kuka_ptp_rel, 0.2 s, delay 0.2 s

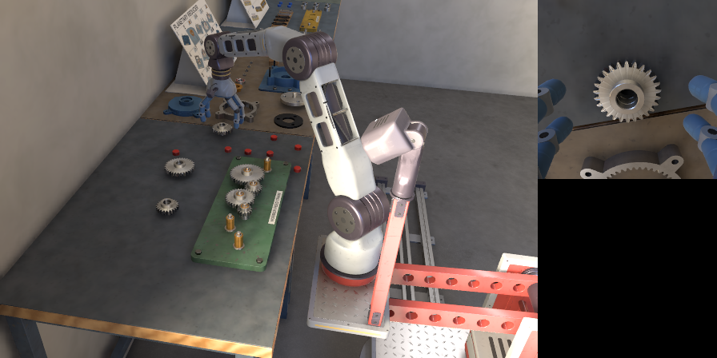R joints 38 26 82 0 73 -28, 783 -366 53, 0 0 -100, 98 -18 0, 101, tips 18 -58 147, 18 58 147, -18 58 147, -18 -58 147. Torso joints 185. Base. Camera 403 1108 826, 12 -82 -55, -99 -17 3

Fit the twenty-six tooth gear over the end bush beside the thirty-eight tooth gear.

PTP_REL {A1 0.01, A2 0.40, A3 1.00, A4 -0.01, A5 -1.38, A6 -0.01}
GRIP(96.1)
SET_thumb({thumb_x 0.0, thumb_y 3.5, thumb_z 0.2})
SET_index({index_x 0.0, index_y -3.7, index_z -0.1})
SET_middle({middle_x 0.0, middle_y -3.6, middle_z 0.0})
SET_ring({ring_x 0.0, ring_y 4.3, ring_z -0.1})
